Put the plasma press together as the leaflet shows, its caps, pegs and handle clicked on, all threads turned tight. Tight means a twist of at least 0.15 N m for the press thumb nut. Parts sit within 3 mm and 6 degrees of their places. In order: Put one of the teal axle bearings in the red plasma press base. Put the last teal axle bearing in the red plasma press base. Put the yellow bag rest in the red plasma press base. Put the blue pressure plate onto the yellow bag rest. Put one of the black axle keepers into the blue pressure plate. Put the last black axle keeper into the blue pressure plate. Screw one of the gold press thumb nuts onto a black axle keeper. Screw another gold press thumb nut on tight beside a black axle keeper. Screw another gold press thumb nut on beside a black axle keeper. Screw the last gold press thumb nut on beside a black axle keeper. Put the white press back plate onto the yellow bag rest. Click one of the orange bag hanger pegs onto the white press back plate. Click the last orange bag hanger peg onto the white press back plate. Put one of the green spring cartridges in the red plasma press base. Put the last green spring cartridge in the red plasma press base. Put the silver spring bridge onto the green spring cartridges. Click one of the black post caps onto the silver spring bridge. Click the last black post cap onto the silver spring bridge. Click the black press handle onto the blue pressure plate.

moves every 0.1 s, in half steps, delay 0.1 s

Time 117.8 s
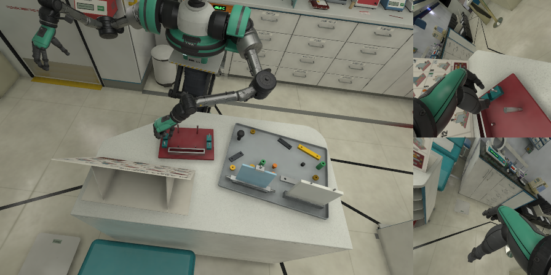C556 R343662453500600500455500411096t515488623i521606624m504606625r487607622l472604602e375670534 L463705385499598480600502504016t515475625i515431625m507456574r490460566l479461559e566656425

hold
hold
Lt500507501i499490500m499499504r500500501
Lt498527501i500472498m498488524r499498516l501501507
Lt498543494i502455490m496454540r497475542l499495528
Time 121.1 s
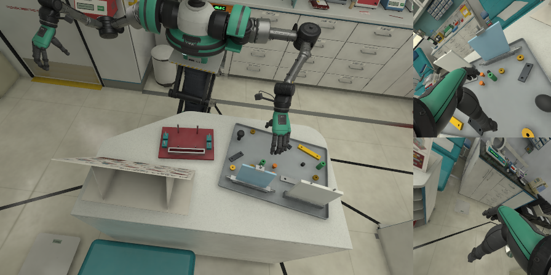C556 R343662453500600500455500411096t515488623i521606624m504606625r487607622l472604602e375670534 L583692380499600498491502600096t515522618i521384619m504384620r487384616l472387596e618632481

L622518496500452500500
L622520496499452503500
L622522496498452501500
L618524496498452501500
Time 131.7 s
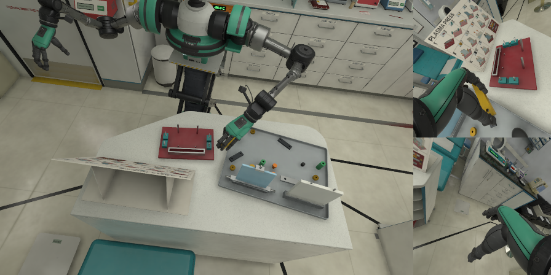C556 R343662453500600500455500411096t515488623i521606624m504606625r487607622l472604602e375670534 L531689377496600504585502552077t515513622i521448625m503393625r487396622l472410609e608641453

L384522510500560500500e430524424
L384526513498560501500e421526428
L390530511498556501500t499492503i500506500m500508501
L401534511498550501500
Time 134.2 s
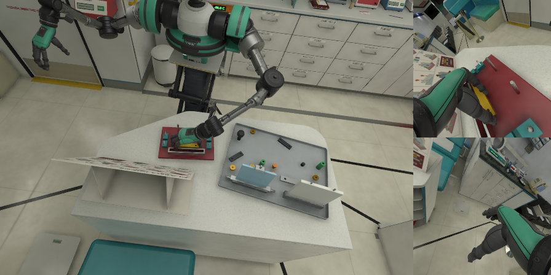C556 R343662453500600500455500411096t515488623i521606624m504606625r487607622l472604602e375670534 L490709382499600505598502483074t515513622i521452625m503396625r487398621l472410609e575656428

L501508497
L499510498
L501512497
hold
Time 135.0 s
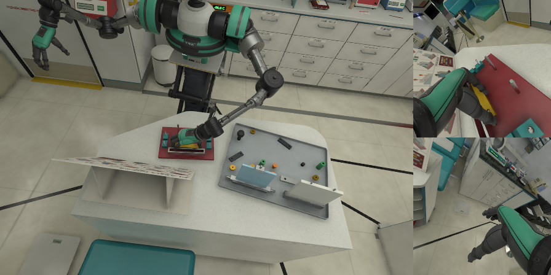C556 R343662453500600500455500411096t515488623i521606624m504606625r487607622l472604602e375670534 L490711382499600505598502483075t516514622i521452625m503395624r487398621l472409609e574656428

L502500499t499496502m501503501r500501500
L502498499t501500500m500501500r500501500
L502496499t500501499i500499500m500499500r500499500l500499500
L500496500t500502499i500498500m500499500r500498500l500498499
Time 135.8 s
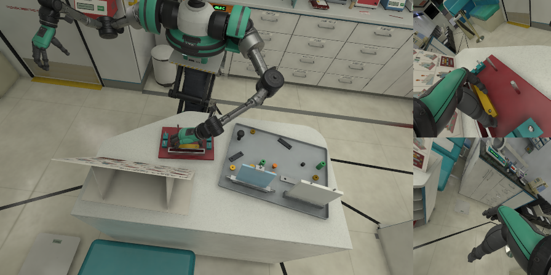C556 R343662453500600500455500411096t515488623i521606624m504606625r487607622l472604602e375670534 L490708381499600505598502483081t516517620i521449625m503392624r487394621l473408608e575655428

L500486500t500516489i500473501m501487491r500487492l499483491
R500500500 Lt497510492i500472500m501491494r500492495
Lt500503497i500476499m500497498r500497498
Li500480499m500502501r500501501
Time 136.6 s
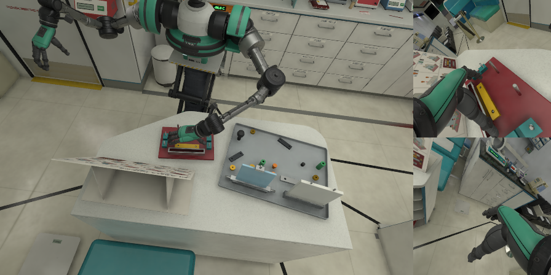C556 R343662453500600500455500411096t515488623i521606624m504606625r487607622l472604602e375670534 L490705381499600505598502483096t515530612i521398625m504380617r487383616l472390598e575653427

Lt502486508i502497500m502511507r502571462l506566489
Lt500488506m501509505r502548452l506558460
Lt500493503r501516464l501528457
Lt499497501r501503488l502505476
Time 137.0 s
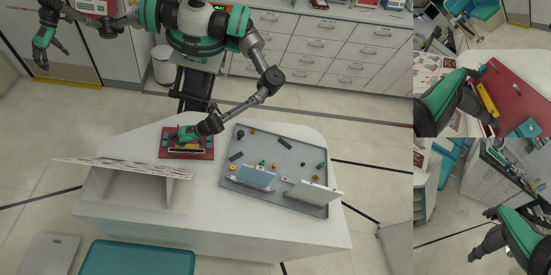C556 R343662453500600500455500411096t515488623i521606624m504606625r487607622l472604602e375670534 L490705381499600505598502483096t516515622i523394624m506392625r489457582l477457587e575653427

Lr501500497l502500493
L502498499t499497501i500507501m500503500r501500497l501500496
L505490497499496498500t500492501i500513501m500508500
L510478493499492498500t500489501i501515501m500512500l500499498
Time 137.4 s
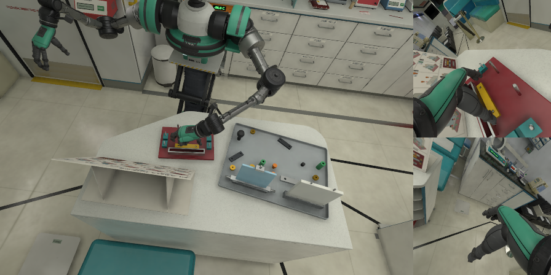C556 R343662453500600500455500411096t515488623i521606624m504606625r487607622l472604602e375670534 L490705381499600505598502483096t515512623i523396625m506394625r490459569l479462562e575653427

L523464484500486500500t500488500i501513500m500512500r500500499
L539450476500478500500t500489500i500512500m500512500
L553436467499468498500t500488500i500512500m500512500
L564428459499458498500t500486500i500512500m500512500
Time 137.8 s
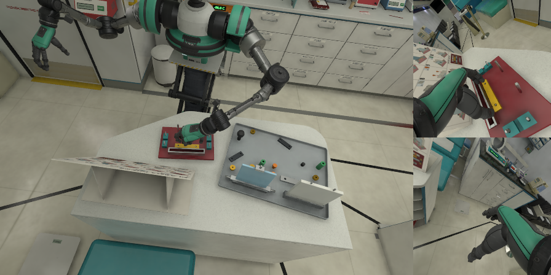C556 R343663453500600500455500411096t515488623i521606624m504606625r487607622l472604602e375670534 L495698378499600504600501494070t515497624i524415625m506409625r490460566l479461560e579650429

L573428454499454498500t500488500i500505500m501512500
L579434452499452496500t500490500i500505500m501510500
L580442447499450496500t500499500m500501500r500500499e533466521
L578448443498448497500t500501500i500502500m500502500r499500500
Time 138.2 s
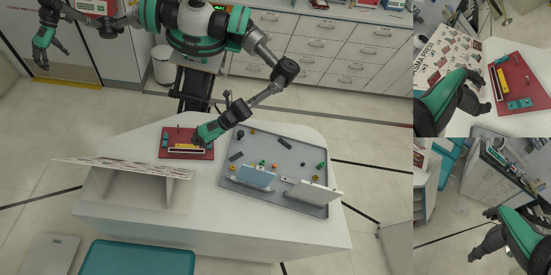C556 R343662453500600500455500411096t515488623i521606624m504606625r487607622l472604602e375670534 L510682368500600503596499527042t515482624i524425625m507425625r490460566l479461559e589644433

L570442439496446498500t500501500m500501500
L565438435498448497500t500495499i500502499m500504499r500500499l500500499
L572444435499448498500t500498500i500501500m500502500r501500500l501500500
L583458440497446499500t500498500i500501500
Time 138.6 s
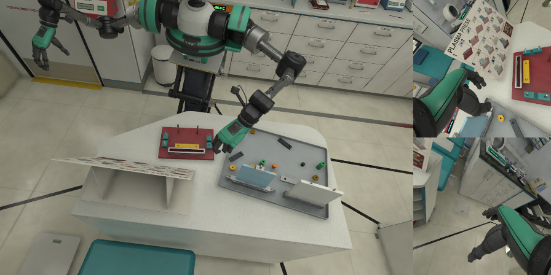C556 R343662453500600500455500411096t515488623i521606624m504606625r487607622l472604602e375670534 L527670355500600502578498563039t515481624i524428625m507427625r490460566l478461559e592638435

L594472447496446498500t500495500i500502500m500502500r500500498l500500499
L598484452496450498500t500499500i499500500m500501500r499500500l500500501e512488511
L589494460497458499500i500499500m500499500l500500501e510488508
L573502468499466498500m500499500r500500501l500500501
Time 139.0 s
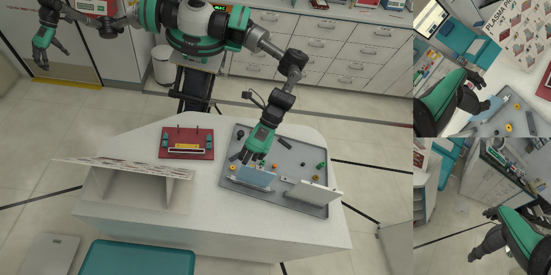C556 R343662453500600500455500411096t515488623i521606624m504606625r487607622l472604602e375670534 L544663344500600501551499586033t515478624i524430625m506429625r490460565l479461559e594635437

L549510477499476498500
L529516486499484498500
L514522496
L504522499
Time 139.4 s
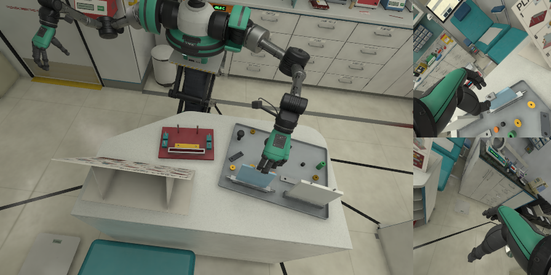C556 R343662453500600500455500411096t515488623i521606624m504606625r487607622l472604602e375670534 L558665338500600500529500596036t515479624i524428625m506428625r490460566l479461560e595634438

L500514500
hold
hold
hold
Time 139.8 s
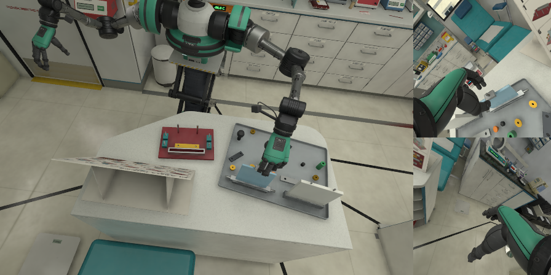C556 R343662453500600500455500411096t515488623i521606624m504606625r487607622l472604602e375670534 L559668337500600500528500596036t515479624i524428625m506428625r490460566l479461560e595635438

hold
L500510500
L502522499
L502532499
L500532500t500497500i500502500m500503500
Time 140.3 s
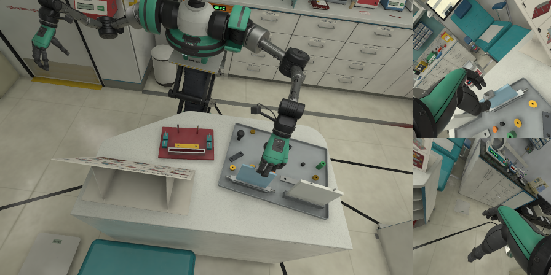C556 R343662453500600500455500411096t515488623i521606624m504606625r487607622l472604602e375670534 L559670337500600500528500596036t515479624i524428625m506428625r490460566l479461560e595636438

L500526500t500495500i500504500m500505500
L500514500i500504500m500505500
L500506500t500496500i500504500m500505500
Lt500496500i500504500m500505500
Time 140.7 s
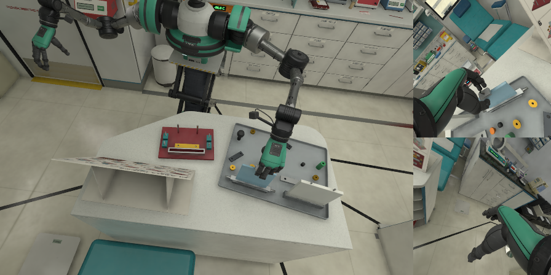C556 R343662453500600500455500411096t515488623i521606624m504606625r487607622l472604602e375670534 L559676337500600500528500596028t515475624i524432625m506432625r490460566l479461560e596638439

Lt500496500i500504500m500505500
Lt500496500i500504500m500505500
Lt500496500i500504500m500505500
Lt500501500i500504500m500500499
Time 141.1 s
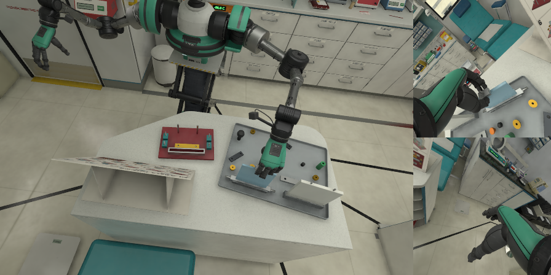C556 R343662453500600500455500411096t515488623i521606624m504606625r487607622l472604602e375670534 L559676337500600500528500596019t515471624i524436625m506437625r490460566l479461560e596638439

Li500505500m500499499
Lt500495499i500501500m500503499
Lt500489498i499501499m500506499r500500498l500500498
L501498502t501485496i499503498m499507498r500500497l501500497
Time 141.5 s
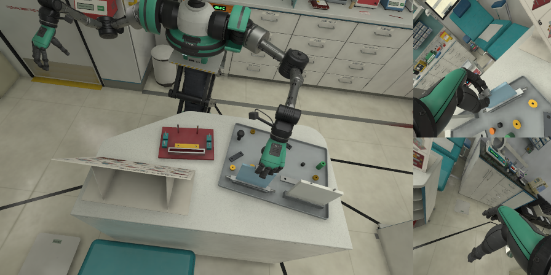C556 R343662453500600500455500411096t515488623i521606624m504606625r487607622l472604602e375670534 L559676337500600500528500596018t515472625i524440626m507438625r490460566l479461560e596638439

L501496502i499505498r500500497
L500488500t501488496m499507497r500500497l501499497
L500480500t501489497r500500497
L498470501r500500497l500500498
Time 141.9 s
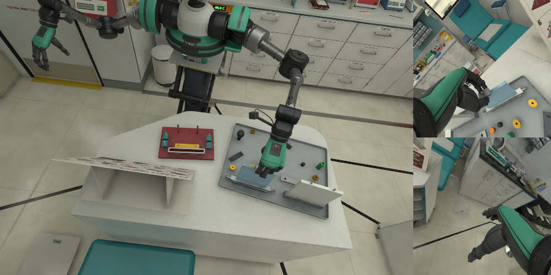C556 R343662453500600500455500411096t515488623i521606624m504606625r487607622l472604602e375670534 L559676337501600500528500596015t515469624i524438625m506439626r490460562l479461556e596638439

L498466504r500500497l500500498
L493462504
L490464507r500499497l500499498
L483468514500498500500
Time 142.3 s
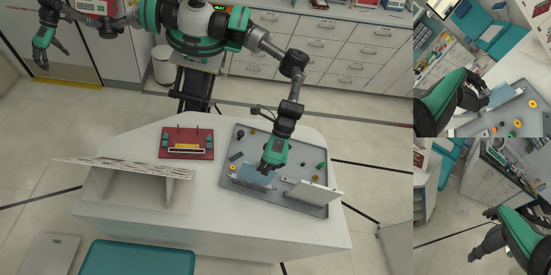C556 R343662453500600500455500411096t515488623i521606624m504606625r487607622l472604602e375670534 L558670338500600500528500596016t515469624i524438625m506439625r490460559l479460554e595636438

L474472519
L463474527500496500500r499499499l500499499
L452474537500494500500e506488506
L444472542500494500500e503486505
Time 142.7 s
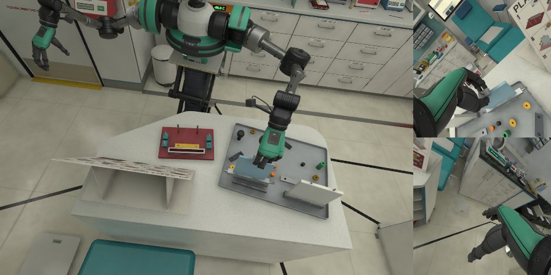C556 R343662453500600500455500411096t515488623i521606624m504606625r487607622l472604602e375670534 L554665340500600500527500596016t515470624i524438625m506439625r490459557l478459552e596635439

L438472548502494499500t500489497m500507497r500498499l500500499e501490502
L431472551501492502500e495488496
L430480554503490501500e494496494
L427470553500490500500e489488491
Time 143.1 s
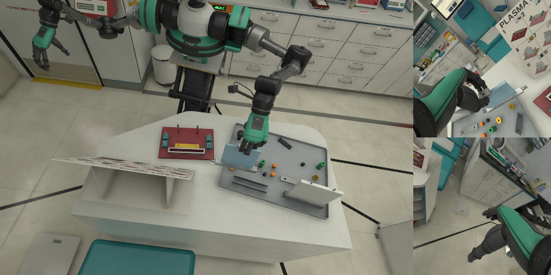C556 R343663453500600500455501411096t515488623i521606624m504606625r487607622l472604602e375670534 L540660351500600500521500598016t515470624i524438625m506439625r490457556l478458551e596633439

L427480556502490499500e484488487
L425476553500490500500
L426480554500490500500
L426490554502490499500
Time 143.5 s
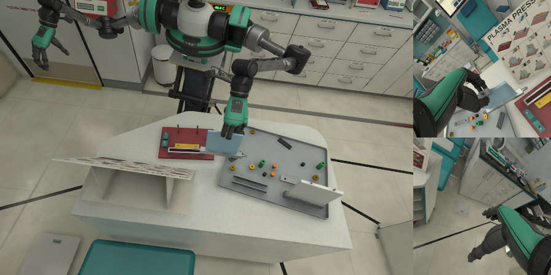C556 R343662453500600500455500411096t515488623i521606624m504606625r487607622l472604602e375670534 L523654363500600499513501599016t515470624i524439625m506439625r490457556l478458551e593630436

L425494553503490501500
L427502549500490500500
L430512547500492500500
L436522545500494500500e461496478
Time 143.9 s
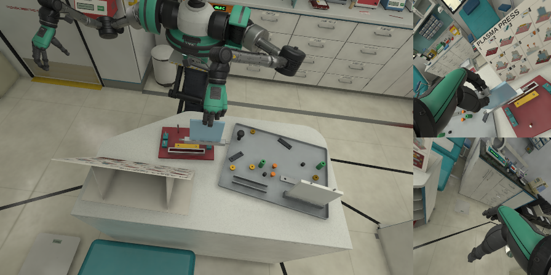C556 R343662453500600500455500411096t515488623i521606624m504606625r487607622l472604602e375670534 L507654374500600500505500600016t515470624i524439625m506439625r490457556l478458551e585628431

L443526541500494500500e463496481
L453528531e467504483
L463528524500498500500e472504487
L474530519
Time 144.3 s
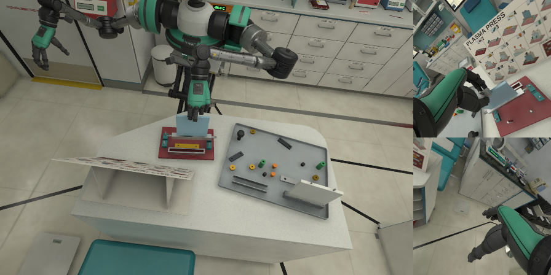C556 R343662453500600500455500411096t515488623i521606624m504606625r487607622l472604602e375670534 L494660382500600499501501600016t515470624i524439625m506439625r490457556l478458551e576628426

L482522512500498500500
L491518508
L498512504
L500506500
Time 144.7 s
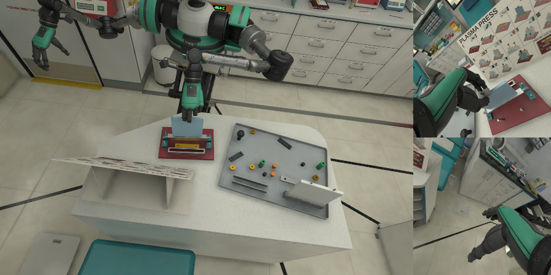C556 R343663453500600500455500411096t515488623i521606624m504606625r487607622l472604602e375670534 L489666385500600500500500600016t515470624i524439625m506439625r490457556l478458551e573630425

L500502500
hold
L501498502
hold
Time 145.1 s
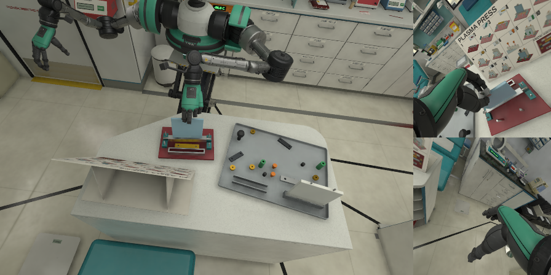C556 R343662453500600500455500411096t515488623i521606624m504606625r487607622l472604602e375670534 L489667385500600500500500600016t515470624i524439625m506439625r490457556l478458551e573631425

hold
hold
hold
hold
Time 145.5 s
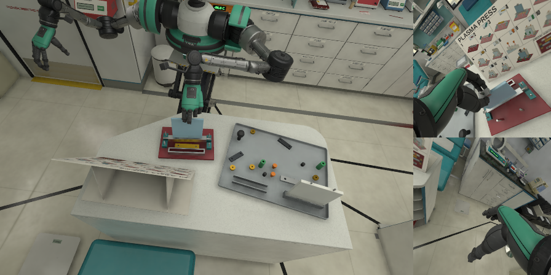C556 R343662453500600500455500411096t515488623i521606624m504606625r487607622l472604602e375670534 L489667385500600500500500600016t515470624i524439625m506439625r490457556l478458551e573631425

L498498501500502500500
hold
L498498501500502500500
L498498501500504500500
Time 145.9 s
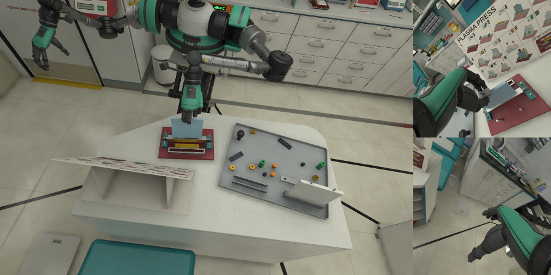C556 R343662453500600500455500411096t515488623i521606624m504606625r487607622l472604602e375670534 L489668385500600500500500600016t515470624i524439625m506439625r490457556l478458551e573631425

L501500502
L501504502
L501508502t499489497m500508496
L500510500
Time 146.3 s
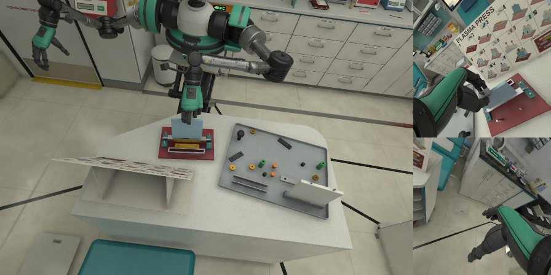C556 R343662453500600500455500411096t515488623i521606624m504606625r487607622l472604602e375670534 L489669385500600500502500600016t515470624i524439625m506439625r490457556l478458551e574632425

L500510500
L501506502
L499504503
hold
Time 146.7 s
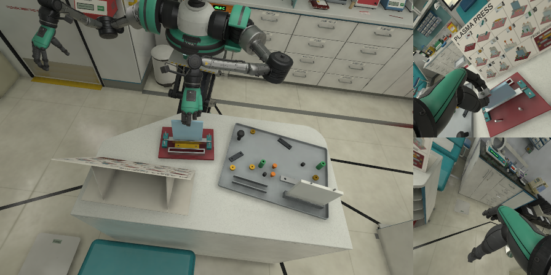C556 R343662453500600500455500411096t515488623i521606624m504606625r487607622l472604602e375670534 L489671385500600500502500600015t515470624i524439625m507440625r490457556l478458551e574633425

L500498500
hold
hold
L501494502
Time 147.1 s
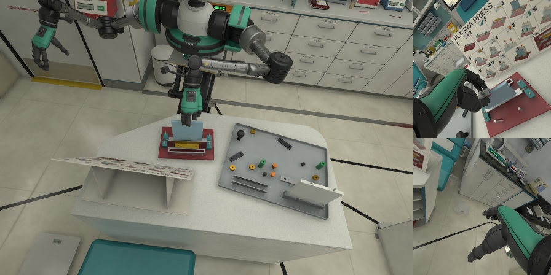C556 R343662453500600500455500411096t515488623i521606624m504606625r487607622l472604602e375670534 L489672385500600500502500600015t515470624i524439625m507440625r490457556l478458551e574633425

L501490502
L500486500
L500482500
L499482503
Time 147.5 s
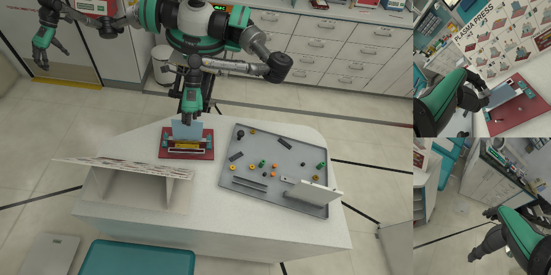C556 R343662453500600500455500411096t515488623i521606624m504606625r487607622l472604602e375670534 L489671385500600500502500600015t515470624i524439625m507440625r490457556l478458551e574633425

L499484503
L501486502
L500488500
L500492500
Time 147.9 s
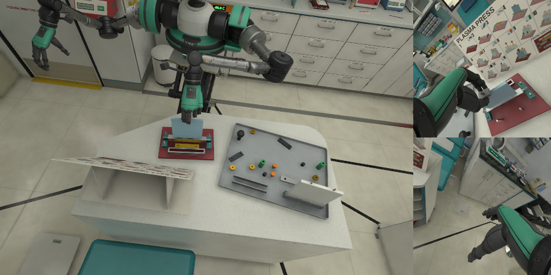C556 R343662453500600500455500411096t515488623i521606624m504606625r487607622l472604602e375670534 L489668386500600500502500600015t515470624i524439625m507440625r490457556l478458551e574632425

Lt501488497i499503499m499508497
hold
hold
hold
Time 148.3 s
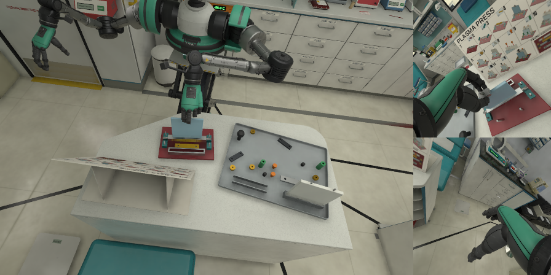C556 R343662453500600500455500411096t515488623i521606624m504606625r487607622l472604602e375670534 L489667385500600500502500600016t515470624i523439625m507440625r490457556l478458551e574631425

L499498503
L498502504
L498508504
L499510503
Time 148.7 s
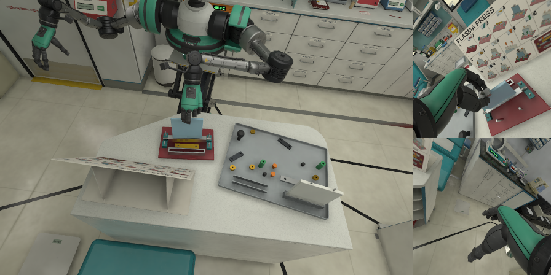C556 R343662453500600500455500411096t515488623i521606624m504606625r487607622l472604602e375670534 L489668386500600500502500600016t516470625i523438625m507440625r490457556l478458551e573632425

L501510502
L501510502
L500508500
L500504500
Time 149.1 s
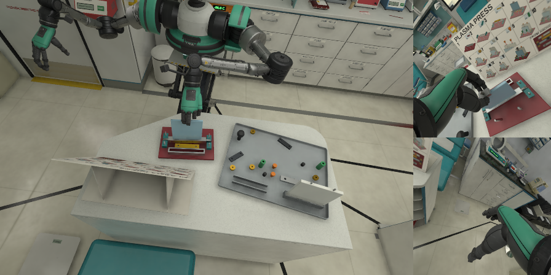C556 R343662453500600500455500411096t515488623i521606624m504606625r487607622l472604602e375670534 L489671386500600500502500600016t516470625i523438625m507440625r490457556l478458551e574633425

hold
L501498502
hold
Lt499489497i500504499m499508496
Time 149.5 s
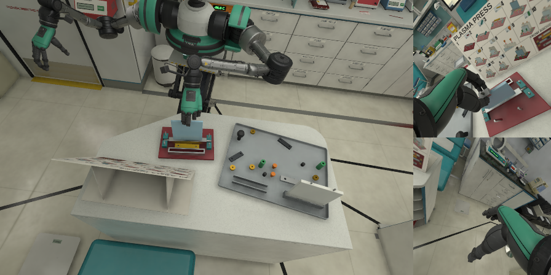C556 R343662453500600500455500411096t515488623i521606624m504606625r487607622l472604602e375670534 L489672386500600500502500600016t516470625i523438625m507440625r490457556l478458551e574633425

hold
hold
L498498501
L496500501
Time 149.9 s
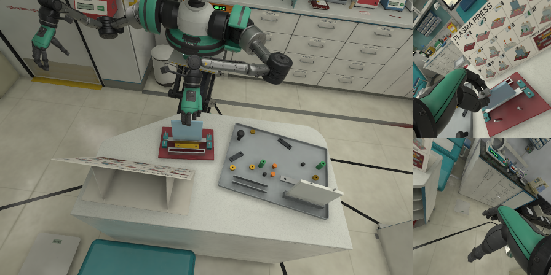C556 R343662453500600500455500411096t515488623i521606624m504606625r487607622l472604602e375670534 L489672386500600500502500600016t515470625i524439625m506440625r490457556l478458551e574633425

L496502501e499498498
L498504501e503494501
hold
hold
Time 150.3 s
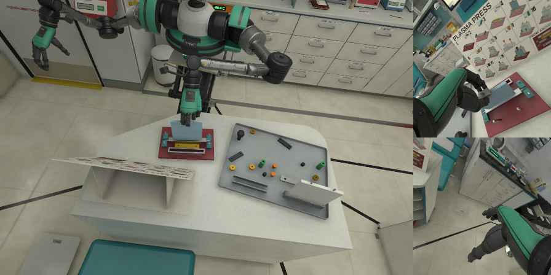C556 R343662453500600500455500411096t515488623i521606624m504606625r487607622l472604602e375670534 L488672386500600499502501600015t515470625i524439625m506440625r490457556l478458551e573633424

hold
hold
L500498500
L500492500
L498490501
